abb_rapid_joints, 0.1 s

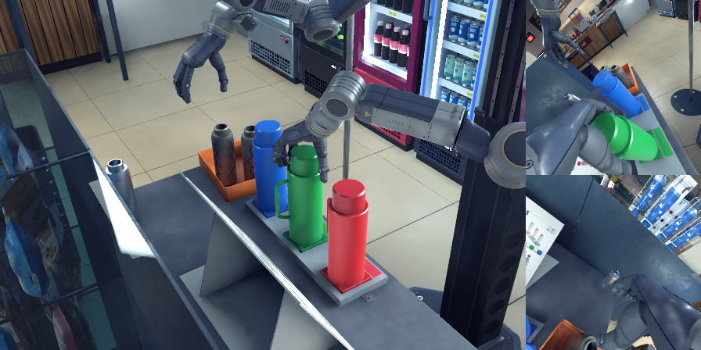R joints 58 53 -60 90 42 -77 11, 567 -325 303, 0 0 -100, 100 2 0, 79, tips 15 0 124, 21 94 125, 4 93 125, -12 94 122, -28 94 107. L joints 24 49 -75 85 63 -64 -26, 463 -38 213, 0 1 -100, -24 97 1, 86, tips 15 4 124, 21 -97 125, 4 -97 125, -13 -98 122, -28 -98 106. Torso joints 797. Base. Camera 955 801 844, -35 -75 -55, -89 45 -6
T_ROB_R: MoveAbsJ [57.6,53.0,-59.7,89.8,41.8,-77.1,10.8], vmax, fine, tool0;
T_ROB_R: g_MoveTo 78.6;
T_ROB_R: Set_thumb [14.6,-0.1,124.2];
T_ROB_R: Set_index [21.5,93.8,125.4];
T_ROB_R: Set_middle [4.2,93.2,125.0];
T_ROB_R: Set_ring [-12.2,93.9,121.9];
T_ROB_R: Set_little [-27.8,93.9,107.5];
T_ROB_L: MoveAbsJ [23.6,49.2,-74.8,84.7,62.6,-64.4,-26.1], vmax, fine, tool0;
T_ROB_L: g_MoveTo 86.2;
T_ROB_L: Set_thumb [14.6,3.8,124.3];
T_ROB_L: Set_index [21.2,-97.4,125.5];
T_ROB_L: Set_middle [3.8,-97.3,125.1];
T_ROB_L: Set_ring [-12.8,-97.5,121.6];
T_ROB_L: Set_little [-28.2,-98.0,105.7];
Set_torso [796.6];
Set_base [0.0,0.0,0.0];

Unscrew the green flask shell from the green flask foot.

T_ROB_R: MoveAbsJ [57.7,53.0,-59.7,89.9,41.8,-77.2,10.7], vmax, fine, tool0;
T_ROB_R: g_MoveTo 78.9;
T_ROB_R: Set_thumb [14.6,-0.4,124.3];
T_ROB_R: Set_index [21.5,93.7,125.4];
T_ROB_R: Set_middle [4.2,93.0,124.9];
T_ROB_R: Set_ring [-12.2,94.0,121.8];
T_ROB_R: Set_little [-27.9,94.6,107.5];
T_ROB_L: MoveAbsJ [17.2,55.0,-71.3,71.6,81.7,-72.6,-58.1], vmax, fine, tool0;
T_ROB_L: g_MoveTo 86.5;
T_ROB_L: Set_thumb [14.8,3.7,124.3];
T_ROB_L: Set_index [21.1,-98.1,125.5];
T_ROB_L: Set_middle [3.8,-97.5,125.1];
T_ROB_L: Set_ring [-12.8,-97.7,121.6];
T_ROB_L: Set_little [-28.2,-98.1,105.9];
Set_base [0.0,0.1,0.0];
